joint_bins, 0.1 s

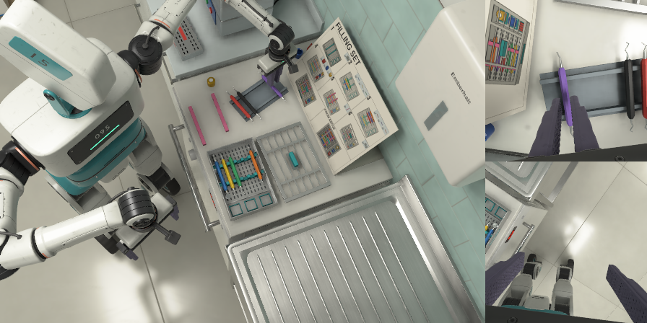R joints 128 24 -99 87 -56 98 -117, 430 -92 345, 0 0 -100, 0 -100 0, 128. L joints 79 109 -92 104 90 -77 -13, 261 583 61, 0 0 -100, -15 -99 0, 15. Torso joints 399. Base. Camera 746 -164 1576, -22 28 -93, 73 68 3

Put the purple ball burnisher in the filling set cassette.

128 128 128 128 128 128 128 255 127 128 127 128 128 130 128 30 128 128 128 128
